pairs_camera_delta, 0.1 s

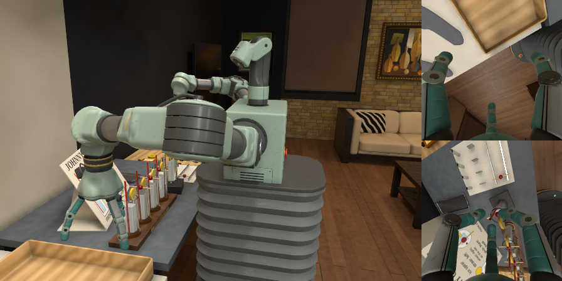R -166 -52 1610, -14 88 46, 47 47 -75, 28, tips 0 -22 147, 19 11 147, -20 11 147. L -243 203 759, -1 96 26, 22 -25 94, 142, tips 0 82 147, 71 -41 147, -71 -41 147. Base. Camera 670, 1 -97 -26

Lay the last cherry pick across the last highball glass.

R: position x=+16 y=+23 z=+69 rotation rx=+0.4 ry=+0.1 rz=-0.1 grip=+1 thumb thumb_x=+0 thumb_y=+0 thumb_z=+0 index index_x=+0 index_y=+0 index_z=+0 middle middle_x=+0 middle_y=+0 middle_z=+0 | L: position x=+0 y=+0 z=+0 | base forward=+0 left=+0 turn_left=+0.0
